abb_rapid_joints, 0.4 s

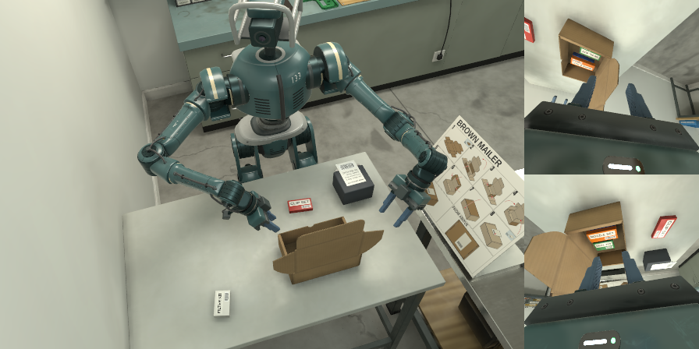R joints 81 49 -81 97 103 -67 -47, 500 -138 196, 8 52 -85, -100 1 -8, 37. L joints 62 30 -31 69 76 -96 -52, 603 204 225, 16 -54 -82, 96 26 2, 54. Torso joints 435. Base. Camera 1217 -277 1284, -64 11 -76, 25 96 -8
T_ROB_R: MoveAbsJ [81.1,49.4,-81.0,96.9,103.5,-66.9,-47.0], vmax, fine, tool0;
T_ROB_R: g_MoveTo 37.2;
T_ROB_L: MoveAbsJ [61.8,29.8,-30.5,68.5,75.7,-95.8,-51.9], vmax, fine, tool0;
T_ROB_L: g_MoveTo 54.2;
Set_torso [435.0];
Set_base [0.0,0.0,0.0];

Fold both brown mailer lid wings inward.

T_ROB_R: MoveAbsJ [77.1,58.9,-77.8,100.0,111.0,-57.5,-27.9], vmax, fine, tool0;
T_ROB_L: MoveAbsJ [61.2,29.9,-30.6,68.9,75.5,-95.3,-52.3], vmax, fine, tool0;
Set_torso [438.5];
Set_base [0.2,0.1,0.0];
